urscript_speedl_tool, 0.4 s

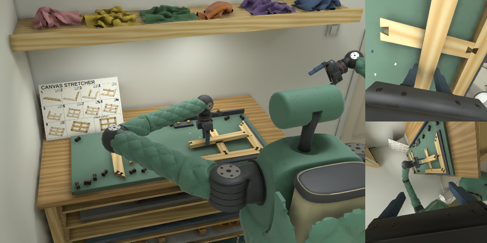R 652 807 1592, -84 50 -19, 51 86 3, 110. L 128 1108 1527, 8 99 -9, 24 -10 -97, 39. Base. Camera 1168, 0 55 84, 100 0 0

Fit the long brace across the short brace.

speedl(in_tool([0.000, 0.000, 0.000, 0.00, 0.00, 0.00]), a=5) # right
rq_move(0) # right
speedl(in_tool([0.004, -0.002, 0.016, 0.13, -0.01, 0.01]), a=5) # left
rq_move(190) # left
set_base([0.000, 0.000, 0.000])
